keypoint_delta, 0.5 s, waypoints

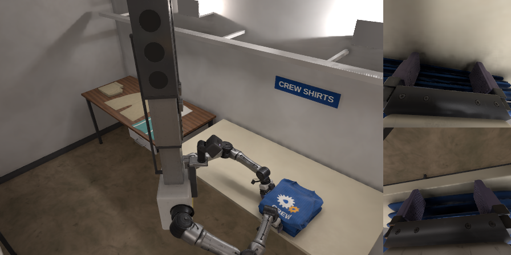R 407 1508 1114, 22 95 21, -68 0 73, 92. L 441 1508 1360, 25 93 -28, 73 1 68, 94. Base. Camera 1529, -4 55 83, 100 7 0

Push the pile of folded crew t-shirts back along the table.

R541500495496500503502500496 L540499494500500499500500499 B500500500
